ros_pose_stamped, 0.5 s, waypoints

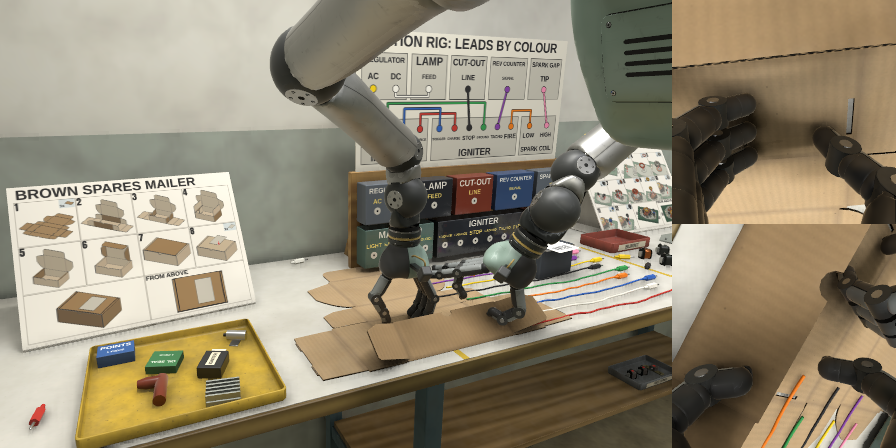R 449 -62 40, 38 33 -86, 66 55 51, 43, tips 0 -30 123, 23 103 129, 0 31 130, -23 100 131. L 513 57 19, 1 -1 -100, 18 98 -1, 42, tips 0 31 144, 23 -29 145, 0 -28 146, -23 -27 146. Base. Camera -200 496 416, 89 -38 -25, -39 -92 -1
right_pose: {position: {x: 0.4492, y: -0.0619, z: 0.0396}, orientation: {x: 0.410, y: 0.874, z: 0.239, w: 0.107}}
right_gripper: {position: 0.0429}
right_thumb: {thumb_x: 0.0000, thumb_y: -0.0299, thumb_z: 0.1227}
right_index: {index_x: 0.0230, index_y: 0.1031, index_z: 0.1286}
right_middle: {middle_x: 0.0000, middle_y: 0.0307, middle_z: 0.1304}
right_ring: {ring_x: -0.0230, ring_y: 0.1005, ring_z: 0.1311}
left_pose: {position: {x: 0.5129, y: 0.0573, z: 0.0195}, orientation: {x: 0.089, y: 0.996, z: -0.003, w: 0.005}}
left_gripper: {position: 0.0418}
left_thumb: {thumb_x: 0.0000, thumb_y: 0.0311, thumb_z: 0.1438}
left_index: {index_x: 0.0230, index_y: -0.0288, index_z: 0.1454}
left_middle: {middle_x: 0.0000, middle_y: -0.0284, middle_z: 0.1456}
left_ring: {ring_x: -0.0230, ring_y: -0.0273, ring_z: 0.1457}
base: {forward: 0.0000, left: 0.0000, turn_left: 0.000}

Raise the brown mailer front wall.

right_pose: {position: {x: 0.4235, y: -0.0650, z: 0.0675}, orientation: {x: 0.405, y: 0.878, z: 0.230, w: 0.109}}
right_gripper: {position: 0.0450}
right_thumb: {thumb_x: 0.0000, thumb_y: -0.0323, thumb_z: 0.1327}
right_index: {index_x: 0.0230, index_y: 0.1005, index_z: 0.1302}
right_middle: {middle_x: 0.0000, middle_y: 0.0307, middle_z: 0.1305}
right_ring: {ring_x: -0.0230, ring_y: 0.1035, ring_z: 0.1281}
left_pose: {position: {x: 0.5121, y: 0.0589, z: 0.0014}, orientation: {x: 0.091, y: 0.996, z: -0.001, w: 0.004}}
left_gripper: {position: 0.0387}
left_thumb: {thumb_x: 0.0000, thumb_y: 0.0277, thumb_z: 0.1443}
left_index: {index_x: 0.0230, index_y: -0.0277, index_z: 0.1464}
left_middle: {middle_x: 0.0000, middle_y: -0.0278, middle_z: 0.1461}
left_ring: {ring_x: -0.0230, ring_y: -0.0272, ring_z: 0.1467}
base: {forward: 0.0009, left: 0.0003, turn_left: 0.002}
